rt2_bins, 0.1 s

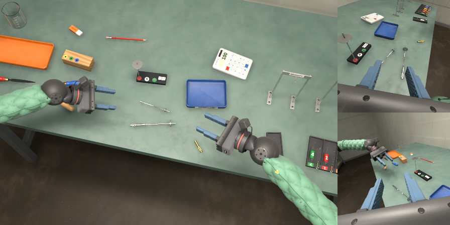R 594 -270 267, 44 88 -19, 89 -46 -2, 44. L 702 57 154, 17 -85 -50, -99 -15 -8, 50. Camera 105 -196 1497, 39 3 -92, 8 -100 0

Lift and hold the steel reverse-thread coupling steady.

0 131 135 124 130 127 131 154 125 121 122 132 131 127 138
